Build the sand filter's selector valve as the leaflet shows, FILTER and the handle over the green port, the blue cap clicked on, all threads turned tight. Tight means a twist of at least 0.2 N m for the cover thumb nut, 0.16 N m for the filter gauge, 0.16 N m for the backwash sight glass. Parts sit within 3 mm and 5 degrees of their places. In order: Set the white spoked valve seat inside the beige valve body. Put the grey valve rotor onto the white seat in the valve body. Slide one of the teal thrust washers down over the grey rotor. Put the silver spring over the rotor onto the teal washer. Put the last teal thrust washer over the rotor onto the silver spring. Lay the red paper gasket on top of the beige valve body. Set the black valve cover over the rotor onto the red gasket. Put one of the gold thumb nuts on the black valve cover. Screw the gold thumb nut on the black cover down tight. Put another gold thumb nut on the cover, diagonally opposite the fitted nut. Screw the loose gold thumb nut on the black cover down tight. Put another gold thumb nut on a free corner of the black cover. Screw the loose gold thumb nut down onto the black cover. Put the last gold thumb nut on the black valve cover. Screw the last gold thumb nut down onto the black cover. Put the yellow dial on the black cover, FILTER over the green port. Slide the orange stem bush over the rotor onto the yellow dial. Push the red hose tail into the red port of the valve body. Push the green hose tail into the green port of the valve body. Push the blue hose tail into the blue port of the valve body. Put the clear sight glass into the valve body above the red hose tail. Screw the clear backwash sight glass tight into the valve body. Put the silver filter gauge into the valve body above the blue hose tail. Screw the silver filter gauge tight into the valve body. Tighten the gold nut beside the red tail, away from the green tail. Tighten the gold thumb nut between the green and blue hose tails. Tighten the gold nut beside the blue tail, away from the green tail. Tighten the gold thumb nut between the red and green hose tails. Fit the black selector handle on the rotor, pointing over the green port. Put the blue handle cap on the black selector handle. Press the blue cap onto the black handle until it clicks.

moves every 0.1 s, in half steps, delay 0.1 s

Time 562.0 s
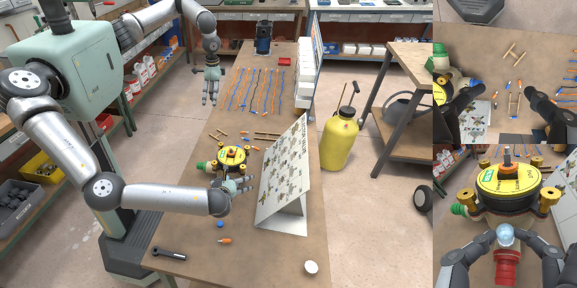C541 R499685413507550586600502491022t500479645i523602630m500519647r477599632e423617349 L490640506500600500523500597057t500538645i523397629m500464647r477397629e456555570

Rt500515494i500497503m500479490r500501499
R494498498500502500500t500525488i500495505m500466480r500498502
R493500502502518501500t500528486i500494505m500461476r500495504
R491500502500536500500t500528486i500494505m500461476r500494505e408554447
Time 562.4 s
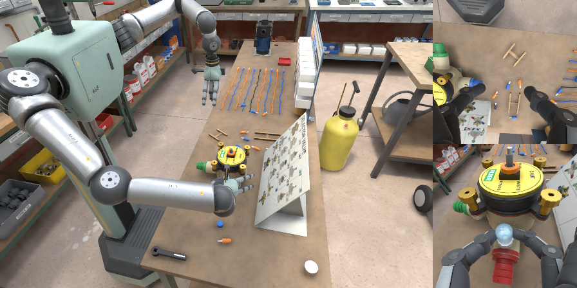C541 R499685413507551586600502491018t500481644i523600632m500516645r477598634e427614351 L490640506500600500523500597057t500538645i523397629m500464647r477397629e456555570

R490498499501546498500t500527487i500494505r500494505e389560449
R492498500501548498500i500493505r500495504
R494496500500538500500m500460476r500496503
Rt500525488i500495504m500459475
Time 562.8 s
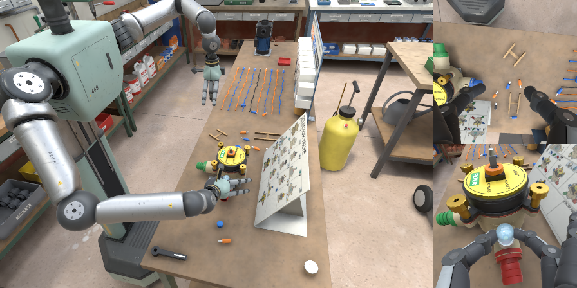C541 R498685413533551579592501461018t500483643i523592638m500518646r477591638e406625341 L490639506500600500523500597057t500538645i523397629m500464647r477397629e456555570

R499496498502506501500i500495503m500458473
R501496498
hold
R498496499500516500500i500497502
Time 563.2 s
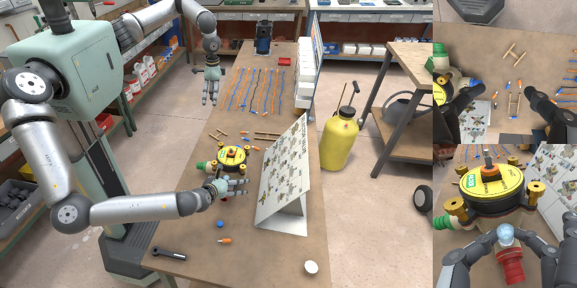C541 R498685413536551578590502457017t500483643i523586641m500518647r477590640e402627340 L490640506500600500523500597057t500538645i523397629m500464647r477397629e456555569

R496498501500536500500
R493498502500546500500
R493498502500544500500
R496496501502534501500t500523489i500501499
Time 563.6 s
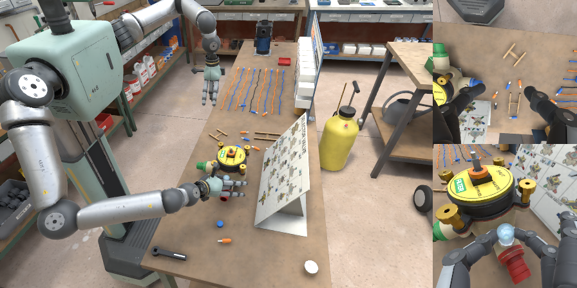C541 R498686413554552567578501437017t500483643i523584643m500518647r477589640e392632340 L490640506500600500523500597057t500538645i523397629m500464647r477397629e456555570

hold
hold
R499496498500506500500t500522490i500498501m500456471
R498496499500520500500
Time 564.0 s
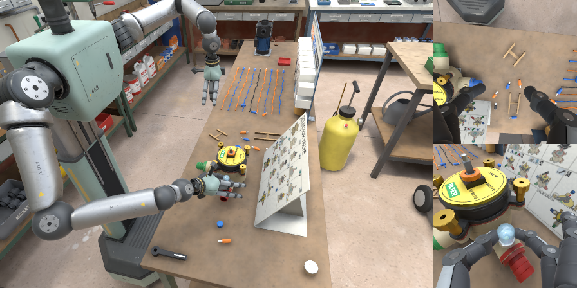C541 R498686413560552561571501430017t500484643i523585642m500519647r477589640e386635340 L490640506500600500523500597057t500538645i523397629m500464647r477397629e456555569

R496496501500532500500
R498498501502536501500i500498501m500457472e469522517
R499496502502534501500
R499496502500522500500t500521491i500498501
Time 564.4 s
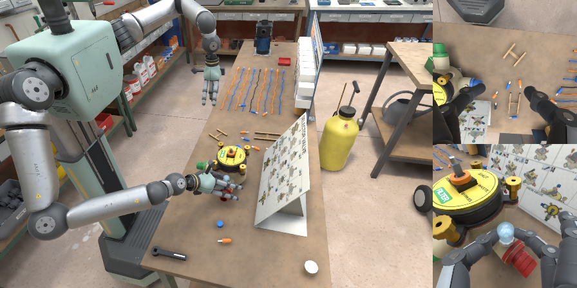C541 R497686413571552548556501417017t500484643i523582643m500518647r477589640e380638342 L490639506500600500523500597057t500538645i523397629m500464647r477397629e456555569

R502496501500510500500
Rt500520492
hold
Rt500515494m500467482
Rt500506498m500488496
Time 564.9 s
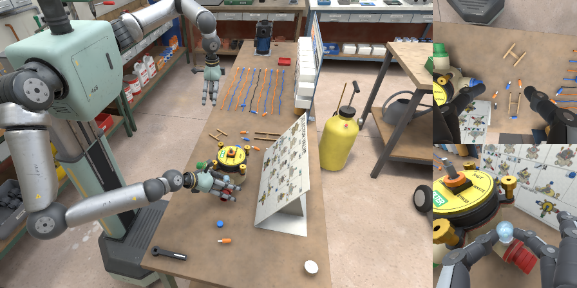C541 R497686413574552543550500413016t500483643i523581644m500517647r477589640e378640344 L490640506500600500523500597057t500538645i523397629m500464647r477397629e457555569

Rt500500499m500501500
R503498503501500498500m500501500
Rt500500499m500501500
R503498503500498500500t500499500m500501500
Rt500498500m500503499
